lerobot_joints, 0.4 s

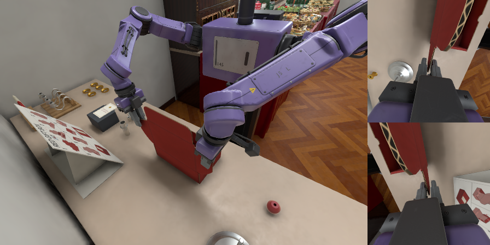R joints 121 30 52 81 -27 -82 -30, 579 -155 971, -1 17 -99, 100 -2 -1, 14. L joints 127 24 40 79 -17 -77 -40, 584 158 972, -1 -17 -99, -100 2 1, 14. Torso joints 715. Base. Camera 835 312 1393, -55 -51 -67, -62 78 -9
{"right_j1.pos": 120.7, "right_j2.pos": 30.0, "right_j3.pos": 51.7, "right_j4.pos": 80.8, "right_j5.pos": -27.5, "right_j6.pos": -82.3, "right_j7.pos": -29.8, "right_grip.pos": 15, "left_j1.pos": 126.7, "left_j2.pos": 24.0, "left_j3.pos": 40.1, "left_j4.pos": 79.1, "left_j5.pos": -17.2, "left_j6.pos": -77.2, "left_j7.pos": -40.5, "left_grip.pos": 14, "t1.pos": 715.1, "forward.pos": 0.0, "left.pos": 0.0, "turn_left.pos": 0.0}

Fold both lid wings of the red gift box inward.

{"right_j1.pos": 121.3, "right_j2.pos": 30.9, "right_j3.pos": 51.4, "right_j4.pos": 83.2, "right_j5.pos": -29.4, "right_j6.pos": -80.4, "right_j7.pos": -24.1, "right_grip.pos": 0, "left_j1.pos": 128.1, "left_j2.pos": 24.3, "left_j3.pos": 38.9, "left_j4.pos": 81.8, "left_j5.pos": -18.3, "left_j6.pos": -74.2, "left_j7.pos": -35.6, "left_grip.pos": 0, "t1.pos": 715.1, "forward.pos": 0.0, "left.pos": 0.0, "turn_left.pos": 0.0}
